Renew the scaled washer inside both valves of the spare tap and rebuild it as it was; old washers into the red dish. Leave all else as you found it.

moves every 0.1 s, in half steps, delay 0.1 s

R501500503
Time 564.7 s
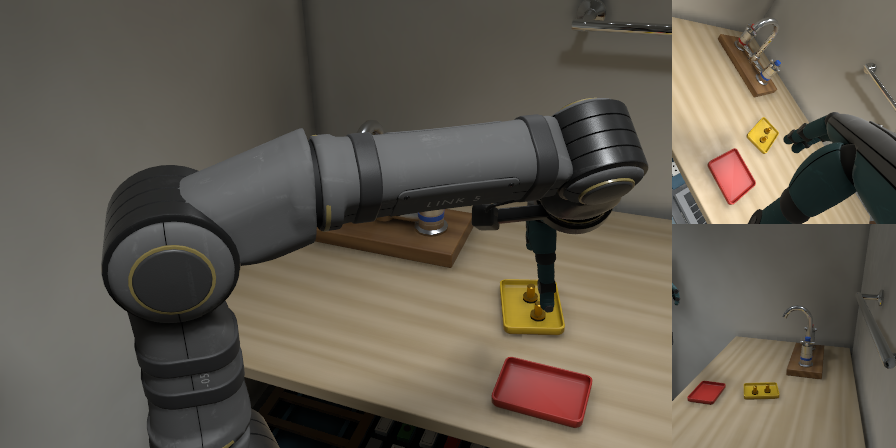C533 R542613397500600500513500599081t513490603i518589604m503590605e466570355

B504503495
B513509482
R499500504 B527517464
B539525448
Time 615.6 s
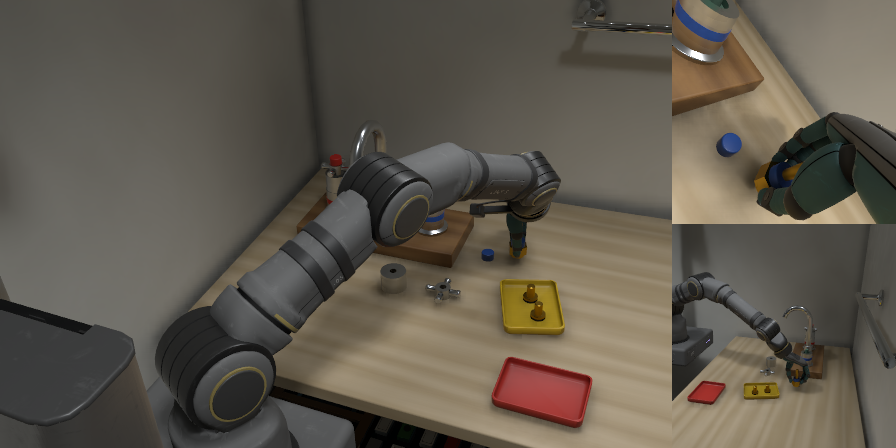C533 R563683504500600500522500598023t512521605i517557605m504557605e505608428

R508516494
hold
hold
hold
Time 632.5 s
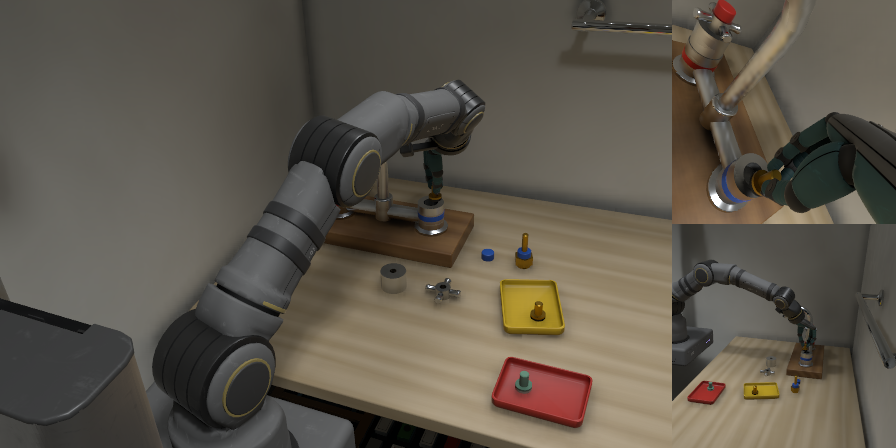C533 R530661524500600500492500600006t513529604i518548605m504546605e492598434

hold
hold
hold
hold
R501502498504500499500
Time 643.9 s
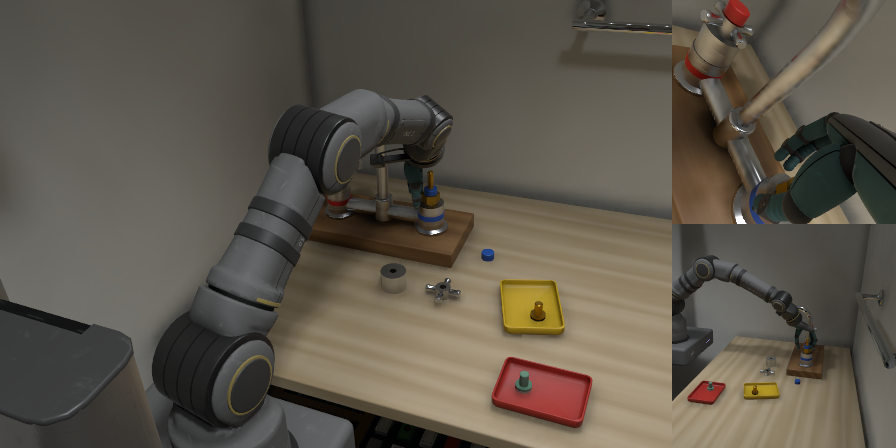C533 R522666525500600500502500600035t513515604i517564605m503563605e487594434

R584500502
R576500520m499493499
R539500533i499493499m500495499
R496500543m500499499
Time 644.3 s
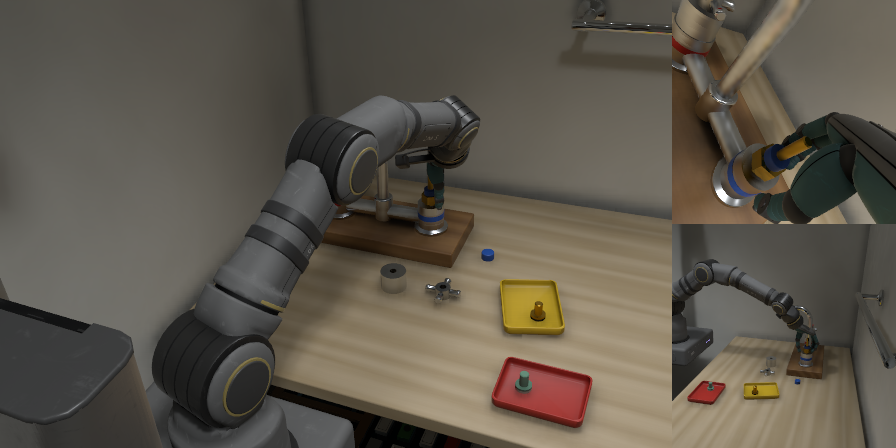C533 R533666524500600500502500600038t513516604i518567606m503564605e492599435

R451500536i500499500
R425500520m500501500
R421498496
R428498477t505503500
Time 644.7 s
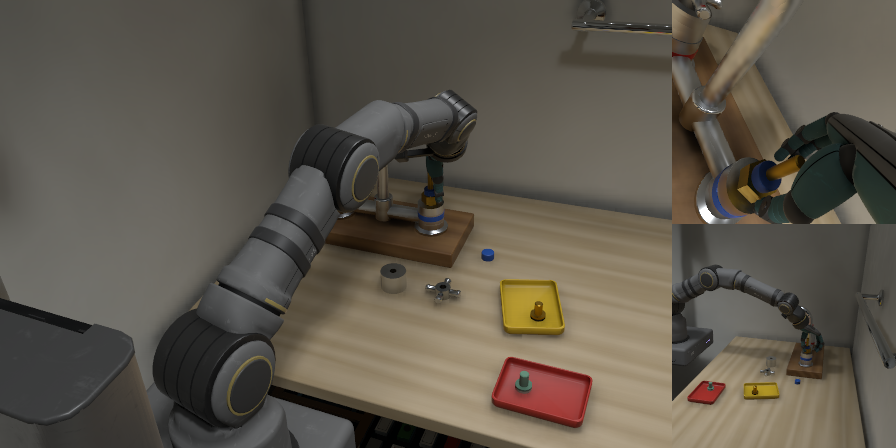C533 R530666529500600500502500600038t509513604i517563605m503563605e491602438

R465498462
R508500454
R549500462t500501500
R576500478
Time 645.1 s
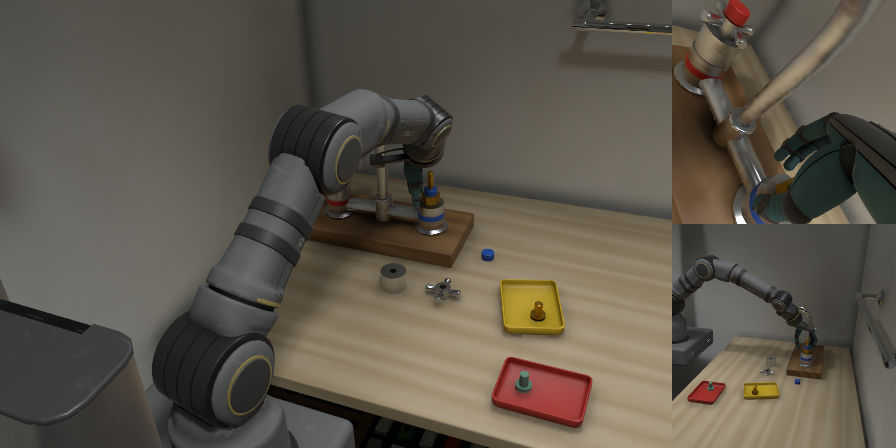C533 R522666525500600500502500600036t513515604i517563605m503564605e487594434

R584500502
R576500520m499493499
R539500533i499494499
R494500542i499495499m500499500
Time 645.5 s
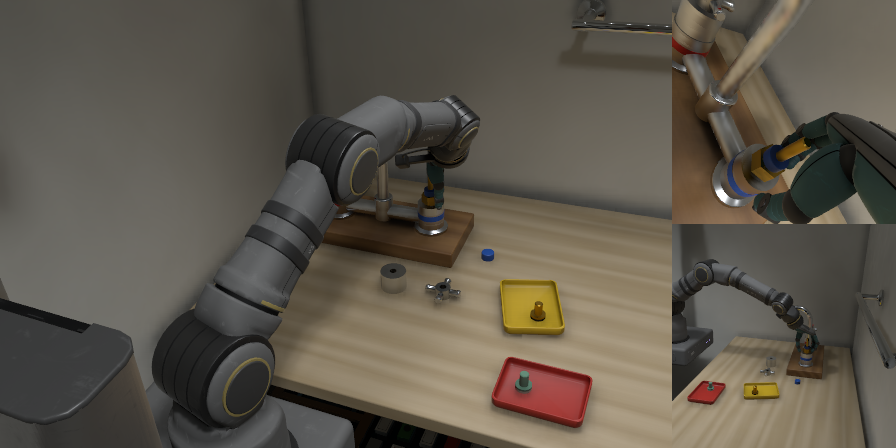C533 R533666524500600500502500600038t513515604i518567606m503564605e492599435

R451500536i500499500
R427500521
R423500496
R430498477
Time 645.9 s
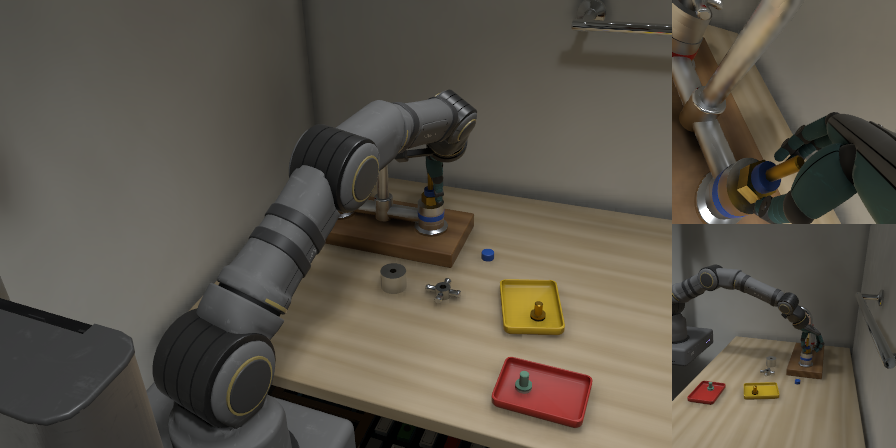C533 R530666529500600500502500600038t509512604i518563605m503563605e491602438

R465498460t505506500
R508498452t502503500
R547500462t501501500
R575500480
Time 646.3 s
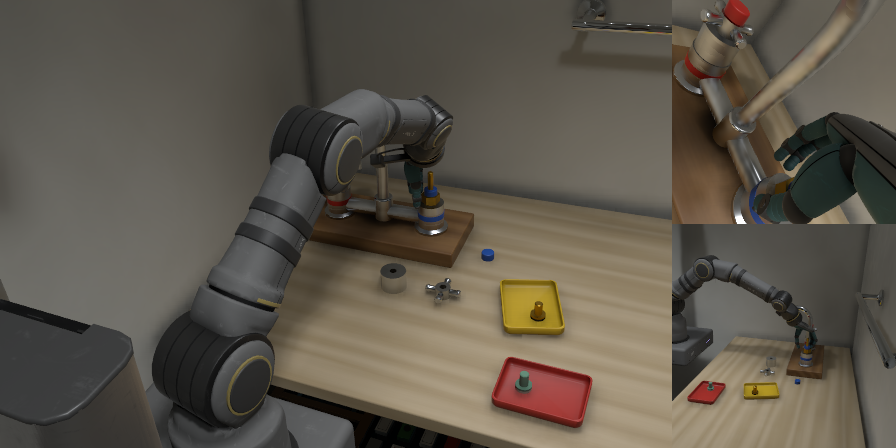C533 R522666524500600500502500600035t513515604i518563605m503563605e487594434

R584500502
R579502517t500499500m499493499
R553502519m500495499
R526500516i499495499m500499500
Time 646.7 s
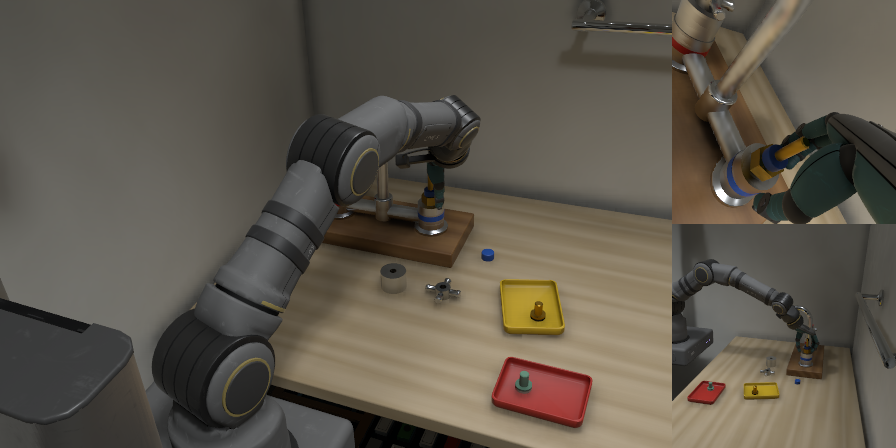C533 R533666524500600500502500600037t513516604i518567606m503564605e493599435

Ri500499500
hold
hold
hold
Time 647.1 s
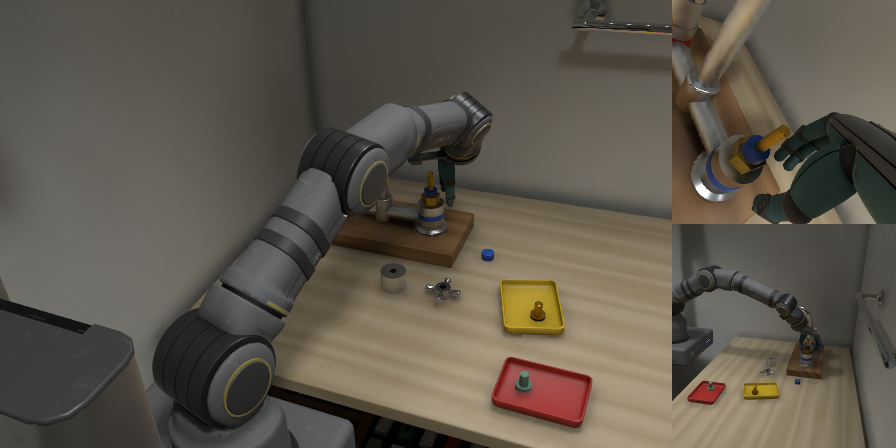C533 R536666525500600500502500600036t513515604i518563605m503563605e494603437

R486500514
R469500527
R441500530
R424500518
R421498496
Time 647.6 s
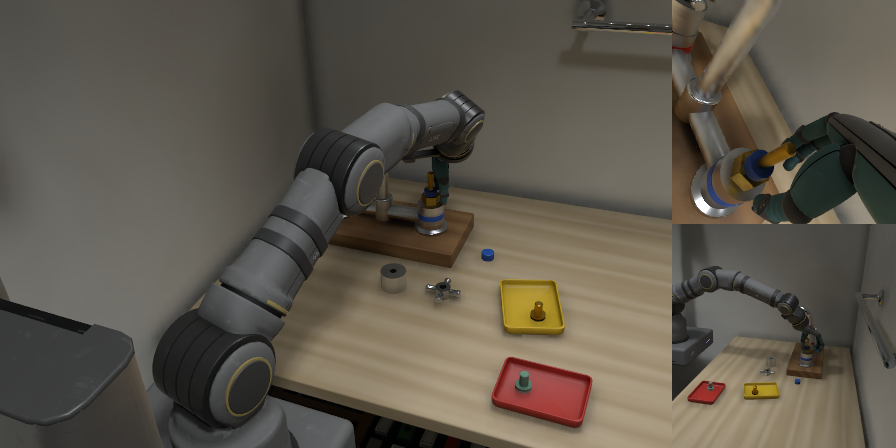C533 R533666528500600500502500600036t513515604i518563605m503563605e492604438

R428498475t504504500
R465498462
R508498454
R549500462t500501500
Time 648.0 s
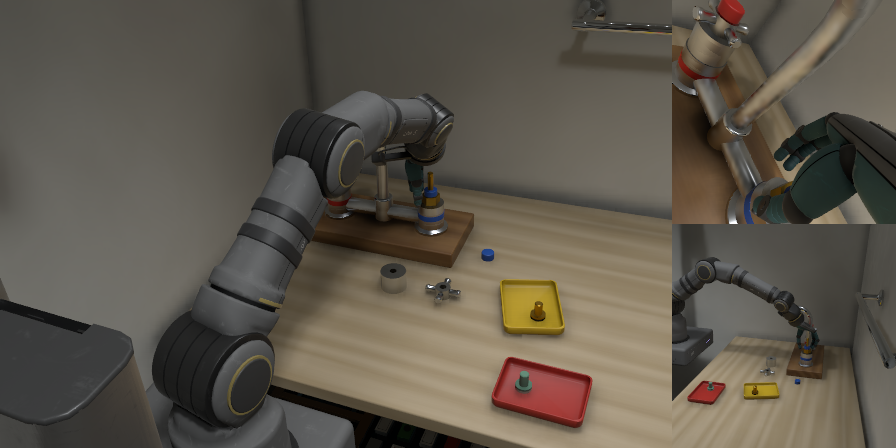C533 R522666527500600500502500600036t513514604i518563605m503563605e487595435

R576500478
R584500502
R576502520m499493499
R537500534
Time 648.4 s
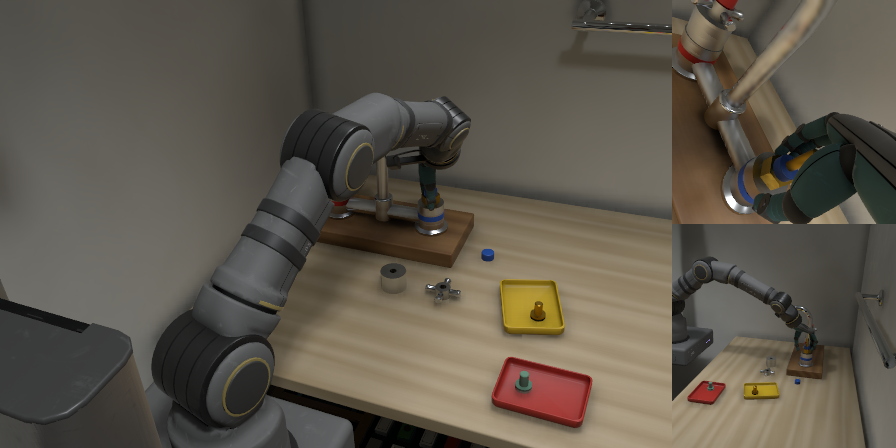C533 R530666523500600500501500600040t513515604i519569606m504567606e491597434

R494500542500502500500i499495499m500499499
R451500536i500499500m500501500
R427500521m500501500
R421498496e457446489
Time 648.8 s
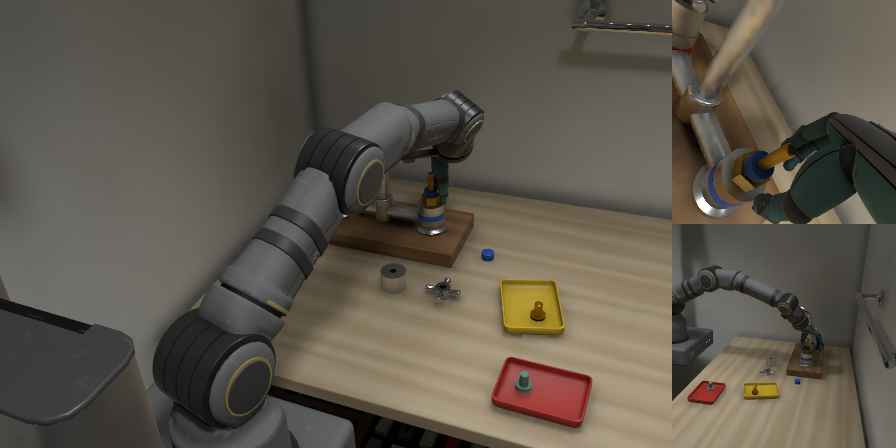C533 R532666528500600500502500600035t513515604i518563605m503563605e492603438

R428498477
R465498462t506506500
R508500452t502503500
R550500460t501501500
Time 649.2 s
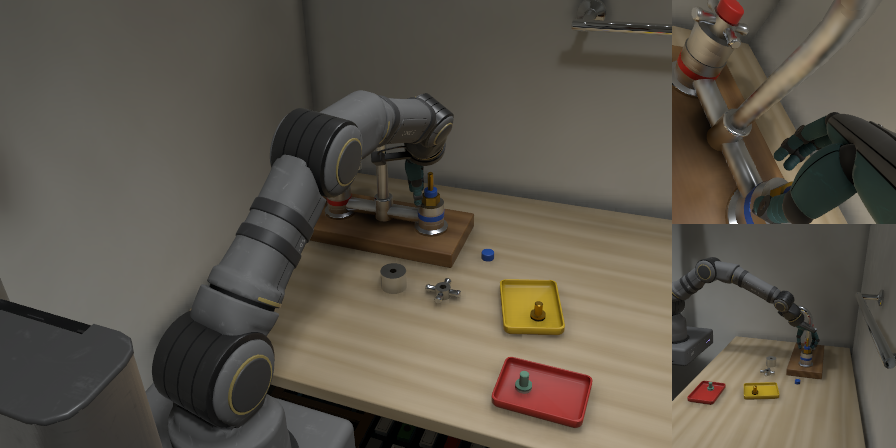C533 R522666527500600500502500600037t512514604i518563606m503564605e487595436

R576500478
R584500502t499500500
R576500520m499492499
R539500535i498494499
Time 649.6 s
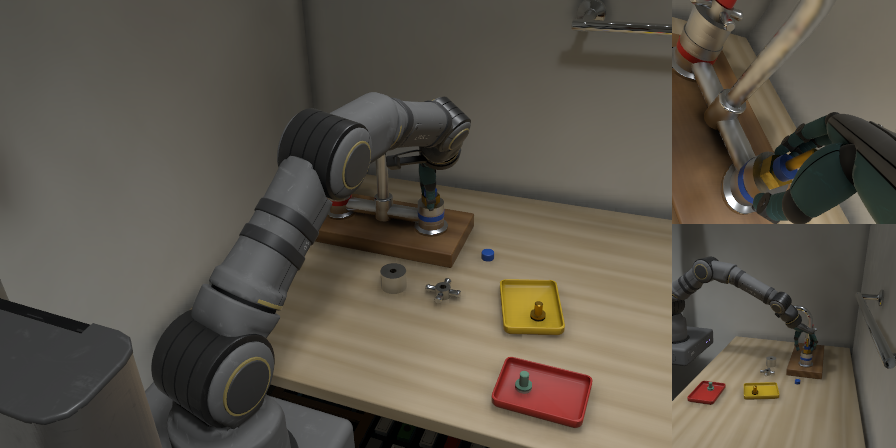C533 R529666523500600500502500600040t513515604i519569606m504567606e491597434

R494500542i499495499m500499500
R451500536i500499500
R425500520
R421498496
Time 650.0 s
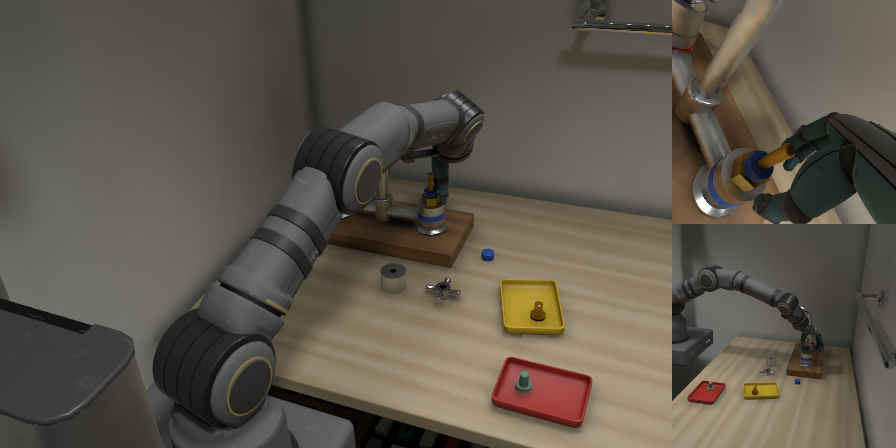C533 R532666528500600500503500600035t512515604i518563605m503563605e492603439

R430498477t505503500
R465498462t506506500
R506500453t503503500
R549500462t500501500
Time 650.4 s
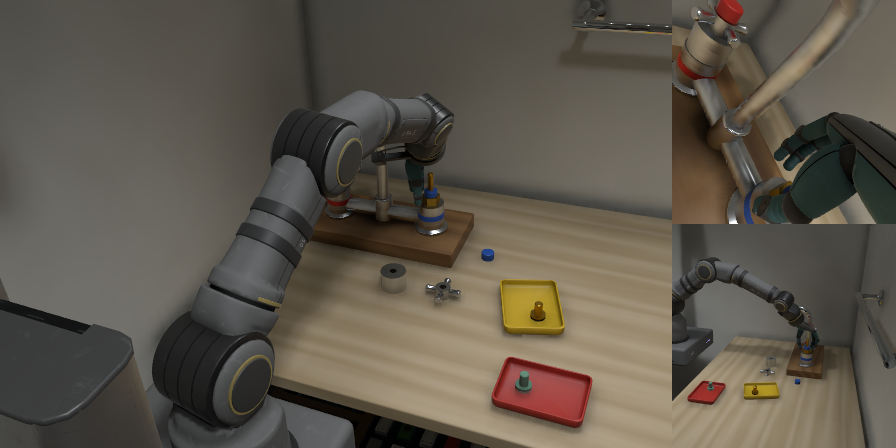C533 R522666527500600500503500600036t513515604i518563605m503563605e487595436

R576500478t499500500
R586500503
R583500517501500498500m497494499
R548502519501488498500m499493499
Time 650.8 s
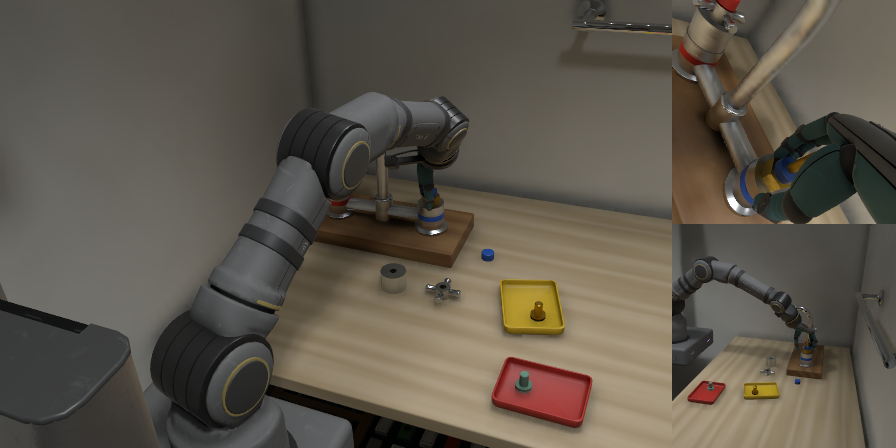C533 R528666523499600500501500600039t513516604i520567606m504568606e491597434

R501504515500470500500i498496499m500498499
R471504509500458500500i499499500m500501500
R463502504500450500500m500501500
R470500502500448500500
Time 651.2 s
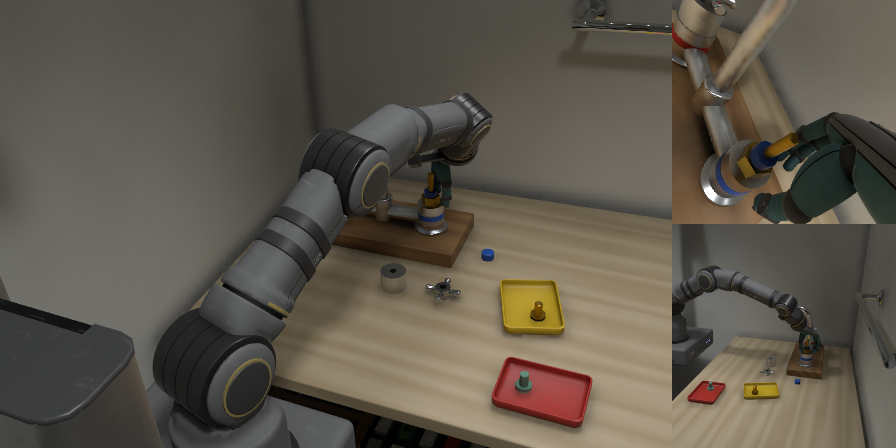C533 R533667525500600500490500600035t513515604i517563605m503563605e495604437

R483500500500450500500
R494500500500464500500
hold
hold
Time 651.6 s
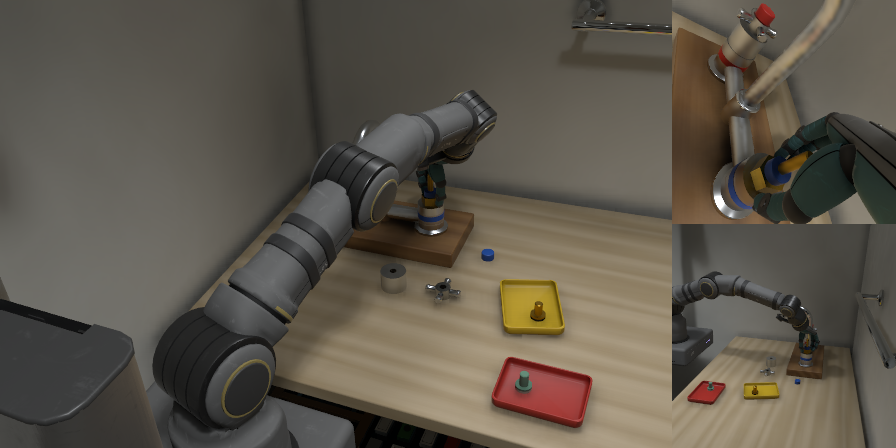C533 R529667526500600500465500594035t513516604i517563606m503563605e497610439

hold
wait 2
Rt500505500i500494500m500495500
Rt500511500i500488500m500489500
Rt500512500i500488500m500489500
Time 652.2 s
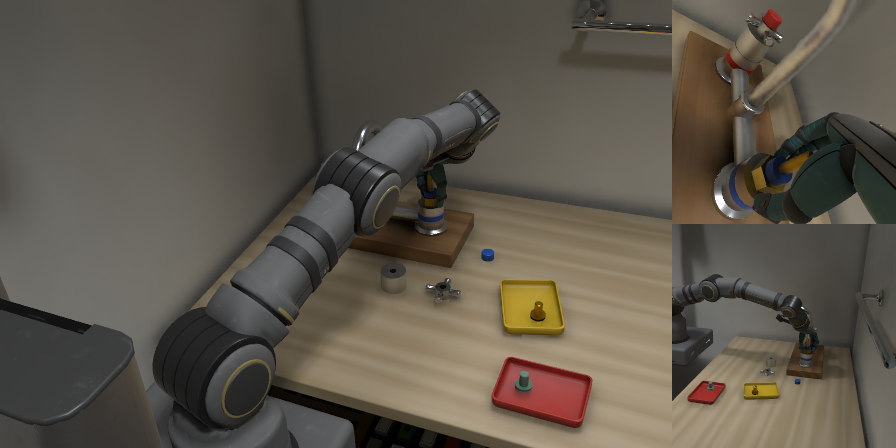C533 R529667526500600500462500592034t513516604i517562606m503563605e497612439

Rt500503499i500496499m500501500
Rt503521492i500484494m500498498
Rt505538480i499473487m501492495
Rt505536481
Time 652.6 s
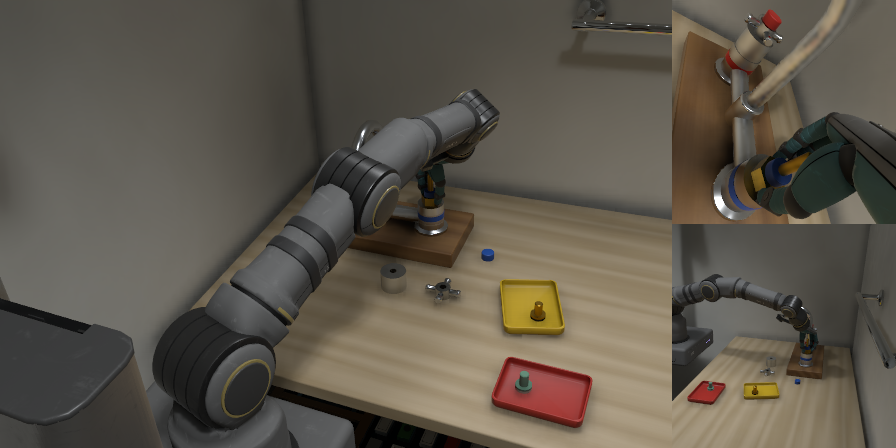C533 R529667526500600500462500592023t512522604i518559606m503557605e497612439

Rt505531486i498473490m500490497
Rt505532485i497472489m500490497
Rt506536480i498469486m500488496
Rt509541475i501466483m501487494
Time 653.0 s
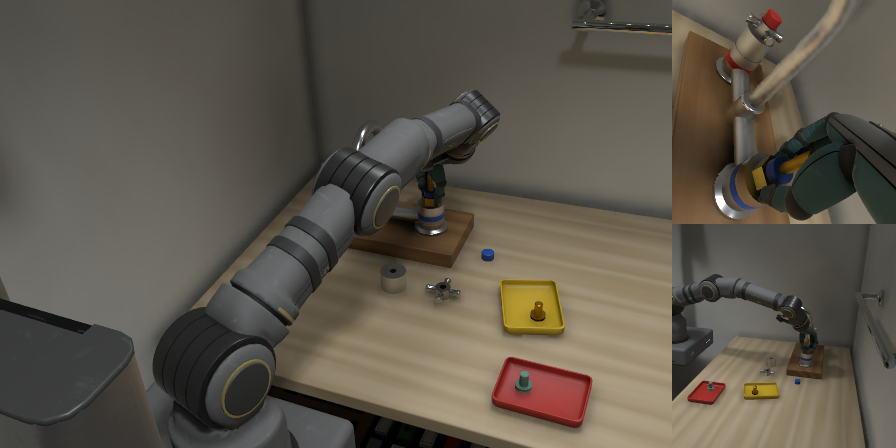C533 R529667526500600500462500592020t511524604i516559606m503555604e497612439

Rt510544471i501463481m501486493
hold
Rm501486493
hold
R500498500500508500500
R501498498500524500500
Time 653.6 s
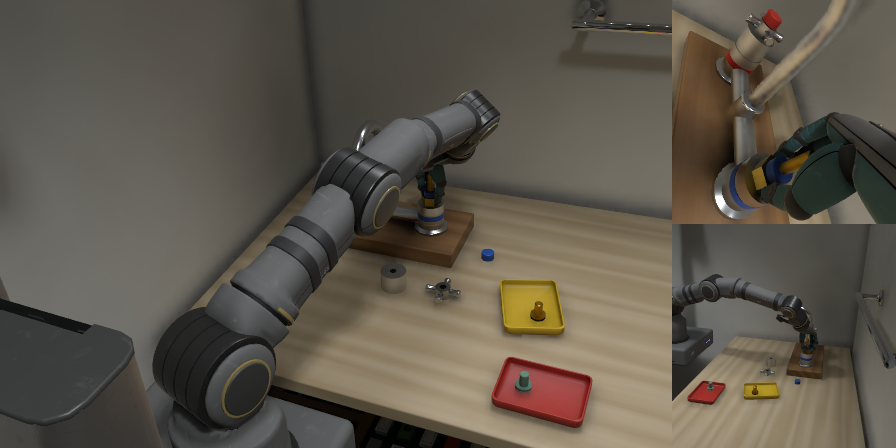C533 R529667526500600500462500592019t511525604i518558606m503554604e497612439

R501498498500540500500
R501498498500550500500
R501498498500554500500
R503498497500556500500
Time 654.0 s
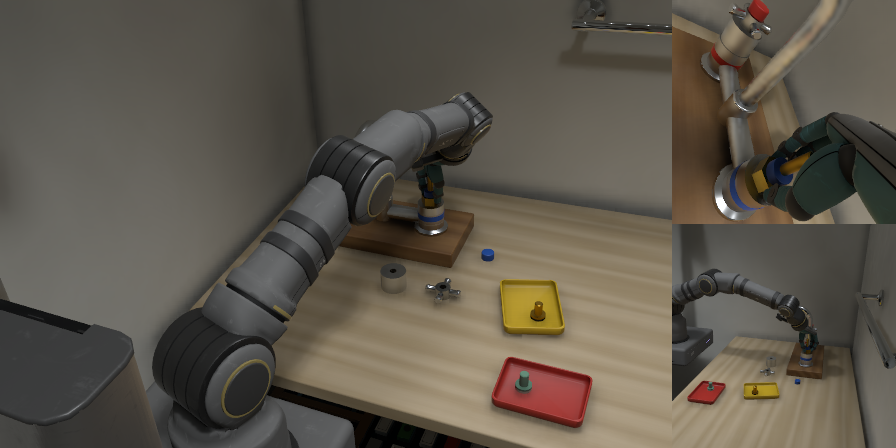C533 R529667526500600500477500597018t508525603i519557606m503555604e495605437

R503496497500556500500t516543471i497466481
R505496498500556500500t517542472i497467482
R505496498500556500500t518541473
R506496496500556500500
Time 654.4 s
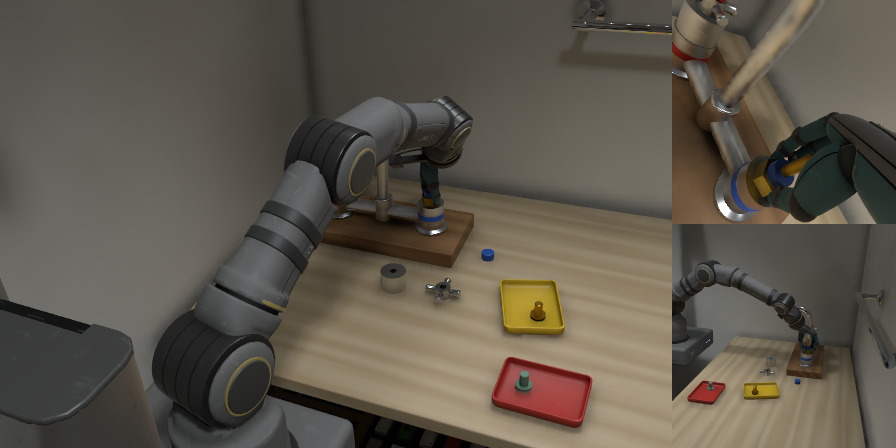C533 R529667526500600500505500600018t504526603i520556605m504555604e490598436

R504496495499548497500t519541473i497468483
R506496496499534497500
hold
R503498499500496500500t523541473
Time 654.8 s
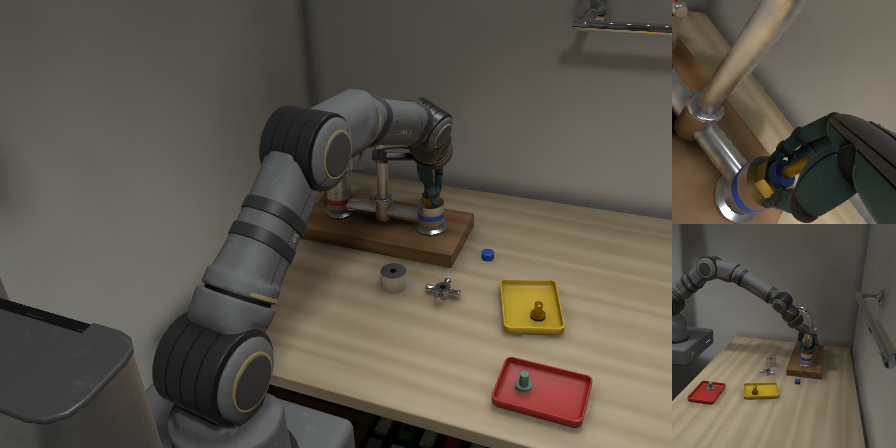C533 R528667526500600500529500596017t502526602i520556605m504556604e484595437

hold
hold
hold
hold
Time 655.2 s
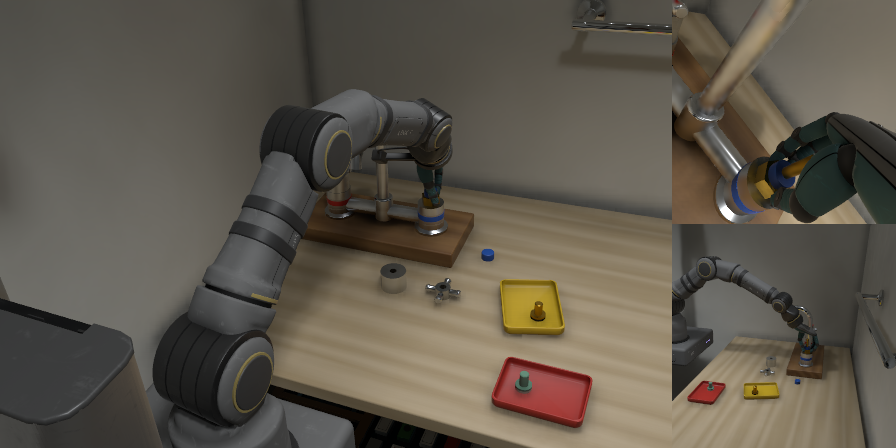C533 R528667526500600501527499596017t502526602i520555605m504556604e485595437

Rt520535482i497474488m500488495
R503498497500500500500t508512497i498491497m500496498
Rt500499500i500501500m500501500
Rt500499500i500501500m500501500
Rt501498500i500502500m500502500
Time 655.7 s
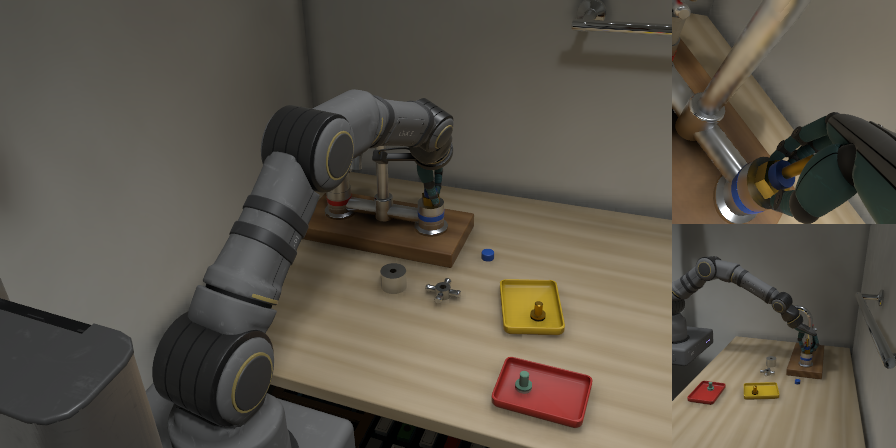C533 R528667526500600501526499597020t501524602i520557605m504557604e485595437

Rt501498500i500502500m500502500
Rt503493500i499505500m500505500
R498498499t507487501i499510499m500511500
R492490497t508484502i497517499m500516501
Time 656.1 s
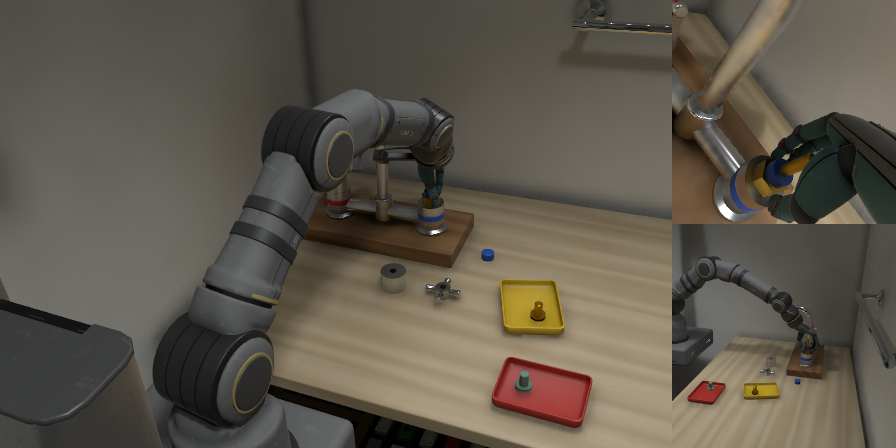C533 R529667526500600501527499596028t503520602i520562606m504561604e485595437

R481478493498498499500t507483502i498518500m500519501
R458466481498492499500t505487501i498512500
R436462465498484499500i499504500m500506500
R418478444500476500500t502496500m500500499
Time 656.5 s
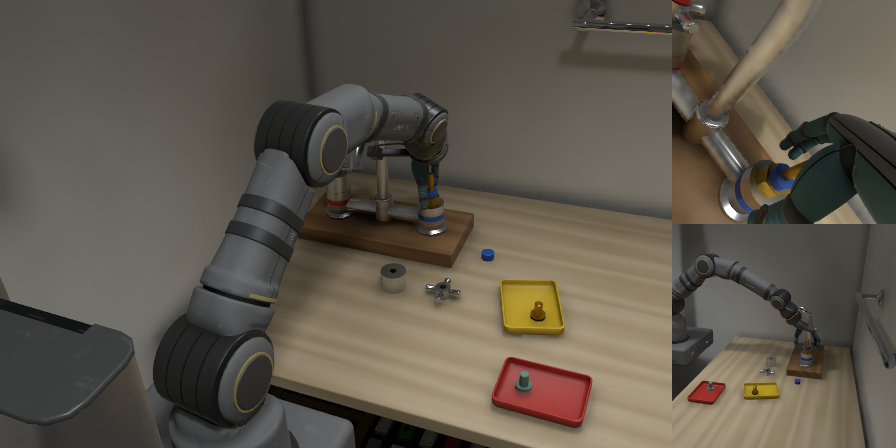C533 R525664524500600500525500597065t511502605i518580605m504580606e483592435

R414500425499470502500i500499500m500498500
R423532411499470502500
R439554402497470501500
R460572397498472499500
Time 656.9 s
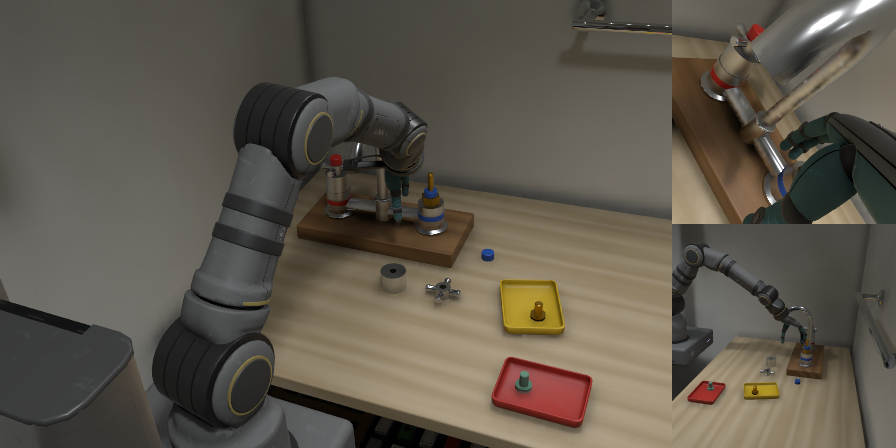C533 R513664513500600501511499599067t512499605i518579605m504579605e480583426

R476576398498472499500
R489568411498478499500
R497552431499482502500
R500532458
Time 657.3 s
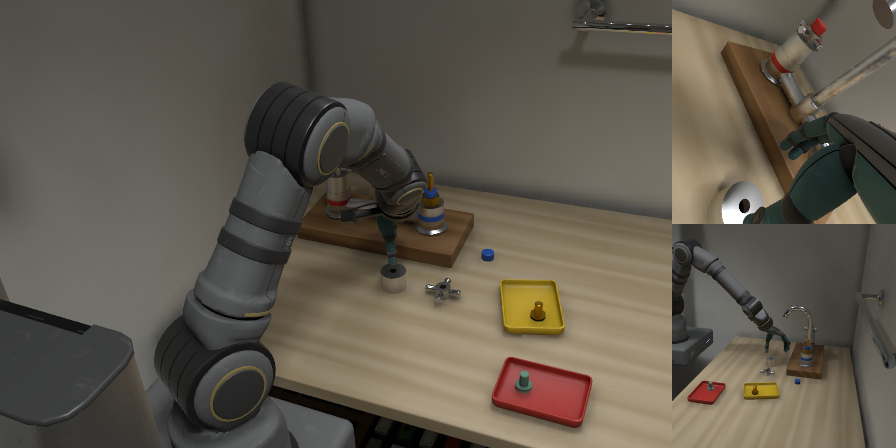C533 R509675498501600500497500600067t512499605i518579605m504579606e484581417

R502516477499494502500
hold
hold
R500500500
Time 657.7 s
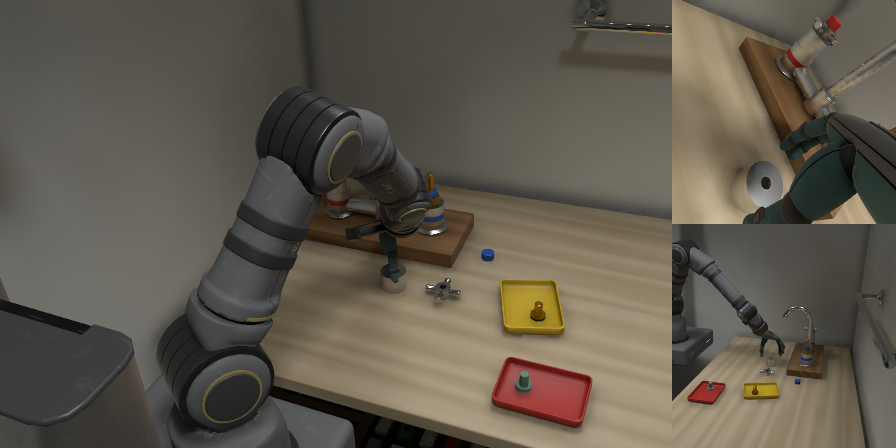C533 R509678494500600500493500600067t512499605i518579605m504579606e487581414

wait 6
R501520503500498500500t501505500i500495500m500495500
R501538503t501511500i500489500m500489500
R504546501501498498500t500511500i500488500m500488500
R504540501t500511500i500488500m500488500
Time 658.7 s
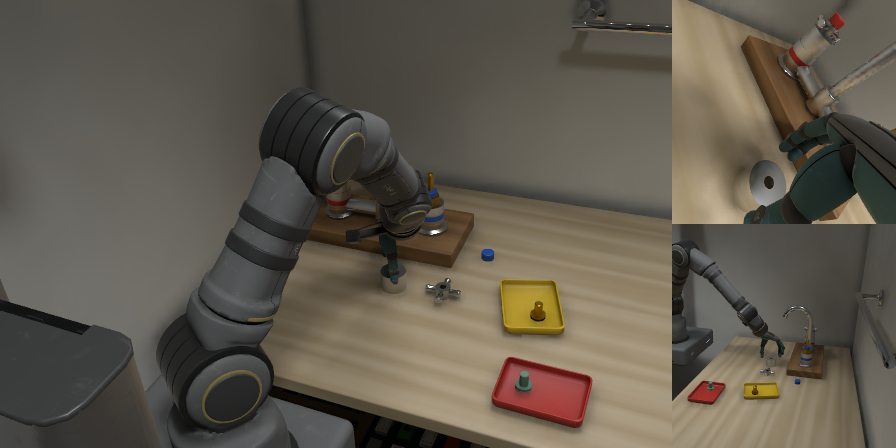C533 R508680494500600500493500600059t513503605i518575605m504575606e489582415

R503526499t500510500i500493500m500495500
Rt500503500i500495500m500494500
Rt500498500i500499500m500499500
Rt500502499i500497499m500497499
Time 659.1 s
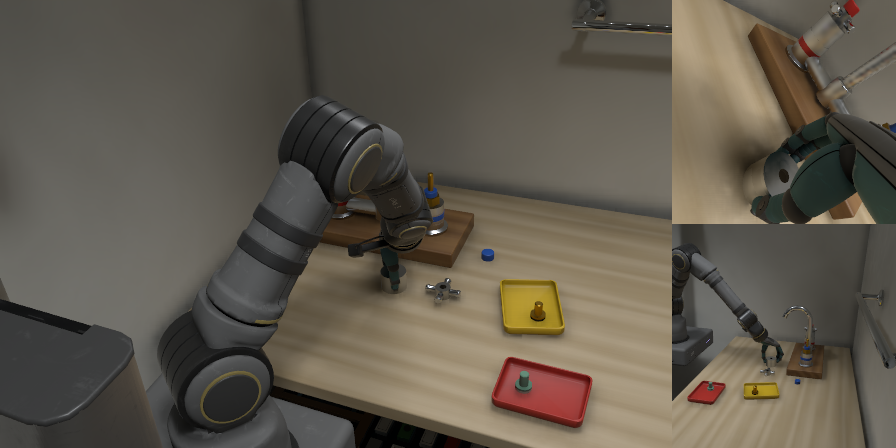C533 R509685495501600500492500600039t513513605i518564605m504565606e492585416

Rt500508499i500495499
Rt501511499i500494499m500497499
hold
Rt501511498i500493499m500495499
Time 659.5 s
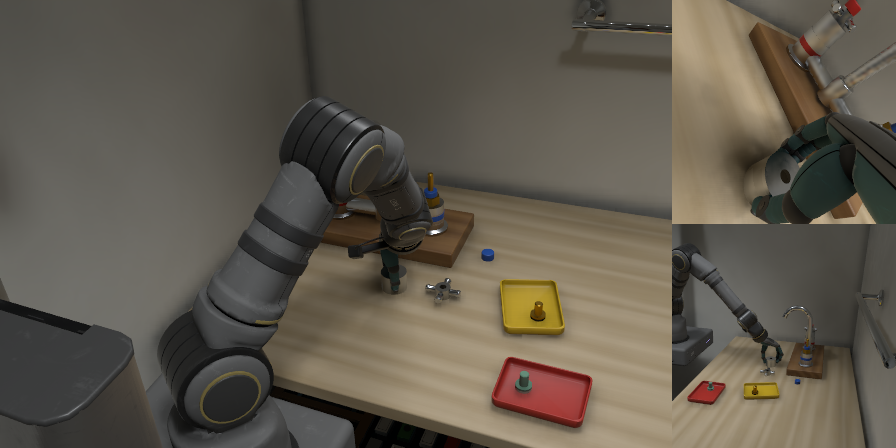C533 R509686494501600500492500600037t513513604i518562605m504563605e493585416

R500498500i500492499
R500488500
R500470500
R500442500
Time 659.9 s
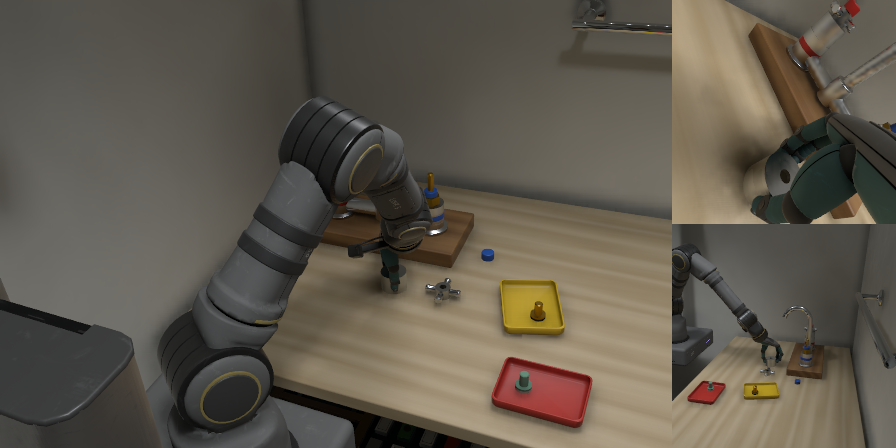C533 R509685494501600500492500600037t513513604i518562605m503563605e492585415

R501418503
R509400516
R518390532
R533392556
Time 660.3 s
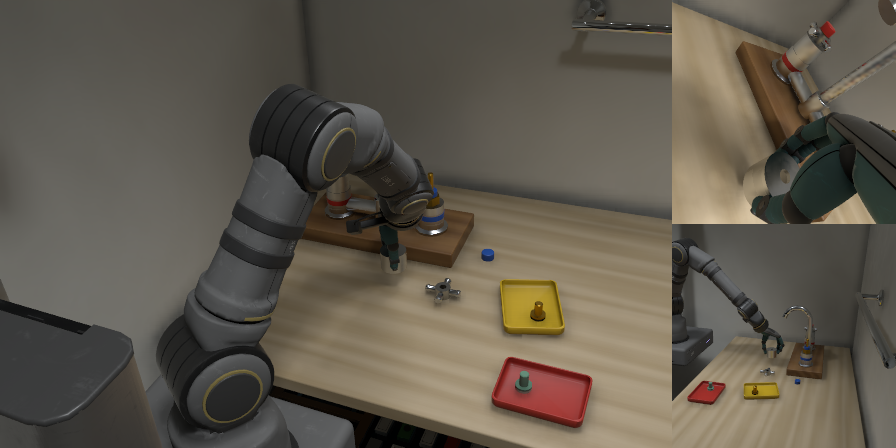C533 R509673495501600500492500600036t513513604i518562605m503563605e486580414

R546396575
R555402589
R561408598
R563418603500500500500
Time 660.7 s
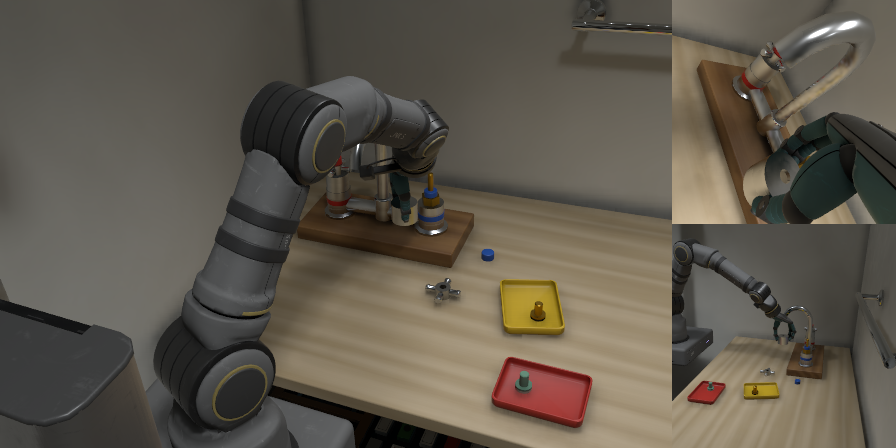C533 R516657507500600500492500600036t513513604i518562605m503563605e483580418

R565434604
R557462590
R544488568
R528502542
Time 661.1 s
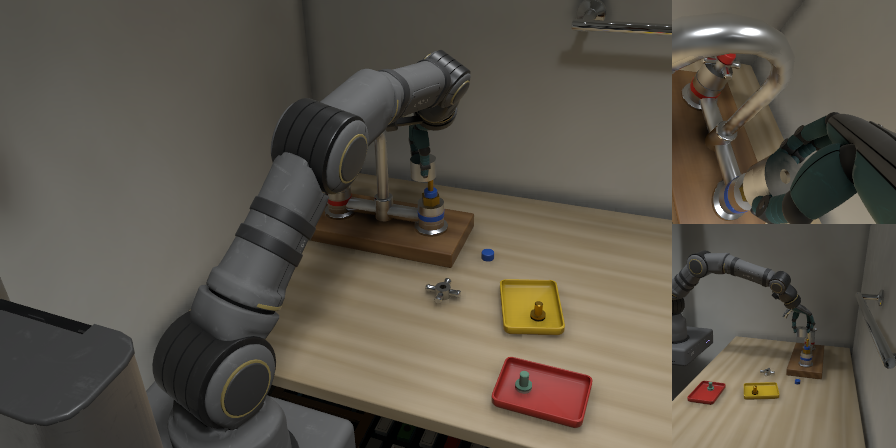C533 R525648522500600499492501600036t513513604i518562605m503563605e489591429

hold
hold
hold
hold
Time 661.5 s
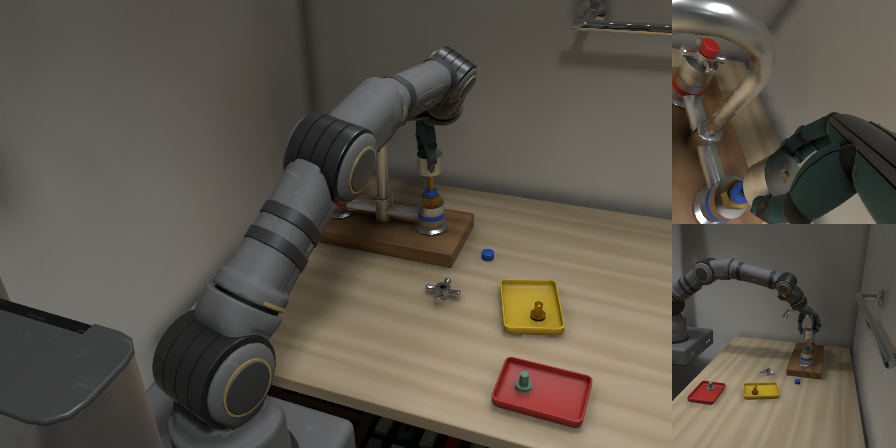C533 R528649526500600500492500600036t513513604i518562605m503563605e491597434

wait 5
R501500503502500501500
R501504503
R501508503
R501510503502500501500
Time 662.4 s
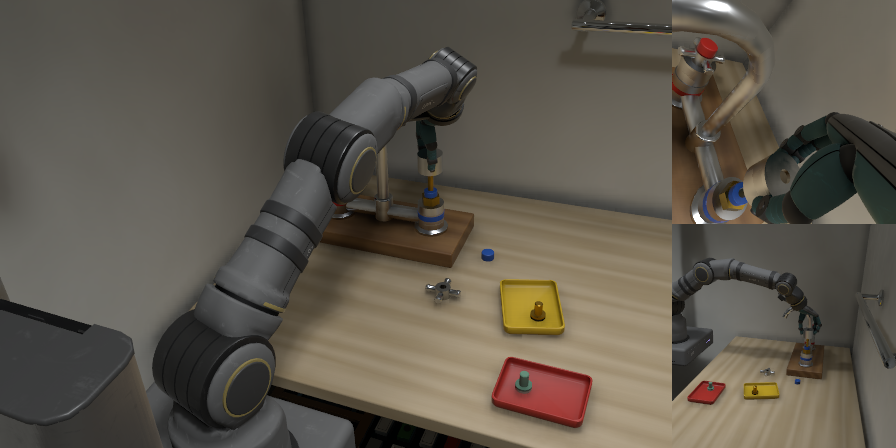C533 R528649526500600501492500600036t513513604i518562605m503563605e491597434

R500516500
R500524500
R500538500
R500550500
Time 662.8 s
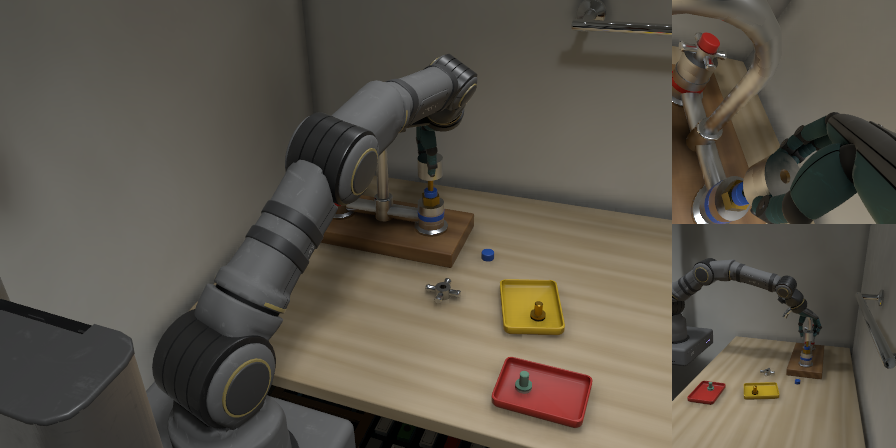C533 R528652526500600501492499600036t513513604i518562605m503563605e491597434

R501560498
R501562498t500512499i499493499
R503552499
R502540501
